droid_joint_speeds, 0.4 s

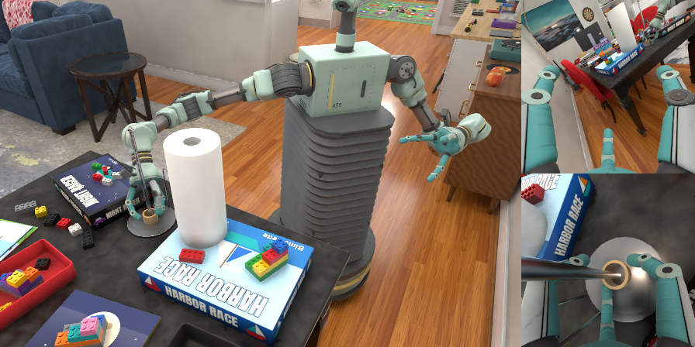R joints 130 119 -118 83 -100 72 -89, 316 -711 38, 70 5 -71, -61 -48 -63, 57, tips 0 -39 147, 34 20 147, -28 14 145. L joints 15 34 -1 129 -101 72 -141, 415 106 176, 30 -95 -7, -95 -30 4, 142, tips 0 82 147, 71 -41 147, -71 -41 147. Torso joints 243. Camera 1182 -601 749, -79 20 -57, 25 97 0

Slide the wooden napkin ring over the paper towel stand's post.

[0.01, 0.00, 0.07, 0.02, -0.06, 0.09, 0.01, 0.51, 0.000, 0.000, 0.000, 0.000, 0.000, 0.000, -0.009, 0.009, 0.000, 0.00, 0.00, 0.00, 0.00, 0.00, 0.00, 0.00, 0.00, 0.000, 0.000, 0.000, 0.000, 0.000, 0.000, 0.000, 0.000, 0.000, 0.001]
